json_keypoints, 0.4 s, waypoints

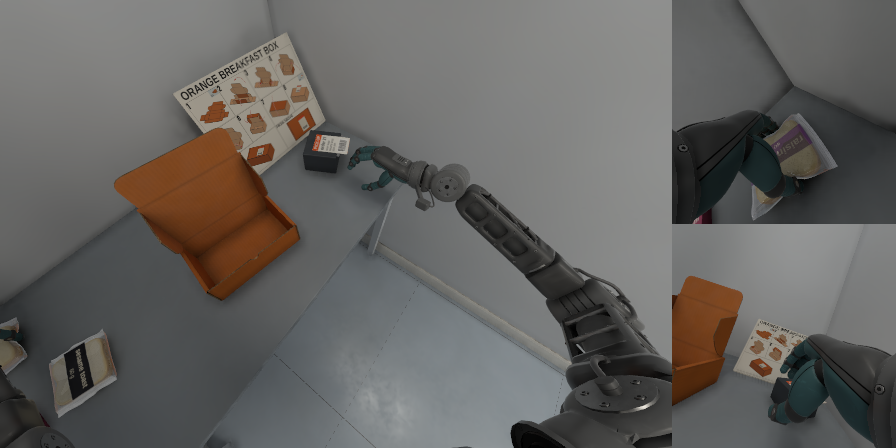R 583 -259 944, 44 51 -74, 75 25 61, 50, tips 15 14 124, 21 79 125, 4 79 126, -13 80 121. L 558 667 813, -1 -6 -100, 29 -95 5, 87, tips 20 -13 125, 21 -115 119, 4 -115 121, -12 -116 116. Base. Camera 220 -27 1435, 45 -20 -87, -41 -91 0
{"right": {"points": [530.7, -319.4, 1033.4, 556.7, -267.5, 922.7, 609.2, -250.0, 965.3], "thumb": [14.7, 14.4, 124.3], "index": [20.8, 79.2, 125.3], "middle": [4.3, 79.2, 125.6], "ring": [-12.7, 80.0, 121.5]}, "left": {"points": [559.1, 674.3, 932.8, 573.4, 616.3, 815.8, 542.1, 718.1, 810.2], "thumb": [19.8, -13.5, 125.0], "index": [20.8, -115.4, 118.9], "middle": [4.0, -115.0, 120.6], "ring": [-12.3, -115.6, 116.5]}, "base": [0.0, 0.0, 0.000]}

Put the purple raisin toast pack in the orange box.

{"right": {"points": [530.6, -319.4, 1033.4, 556.6, -267.5, 922.7, 609.2, -250.0, 965.3], "thumb": [14.7, 14.5, 124.3], "index": [20.9, 79.4, 125.3], "middle": [4.3, 79.0, 125.6], "ring": [-12.8, 80.5, 121.9]}, "left": {"points": [559.0, 674.1, 944.0, 571.0, 623.4, 826.7, 544.2, 710.6, 821.8], "thumb": [19.6, -18.2, 124.8], "index": [21.0, -113.4, 119.8], "middle": [4.0, -114.2, 120.8], "ring": [-12.8, -114.8, 116.9]}}
